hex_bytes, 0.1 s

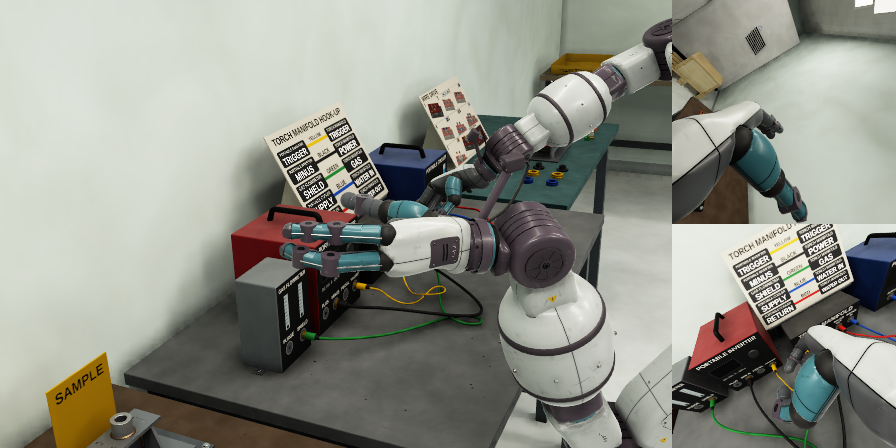R 181 664 1712, -55 66 -52, -47 27 84, 13, tips 24 34 133, 26 82 136, 9 54 93. L -26 333 880, -89 -10 45, 45 2 89, 119, tips 21 14 152, 30 -130 154, 6 -130 154. Base. Camera 881, -2 36 93, 100 4 0

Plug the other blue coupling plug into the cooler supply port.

8037FF806800800800E34800800800800800800800800800800800800800800800000800800800800800800800800800800800800
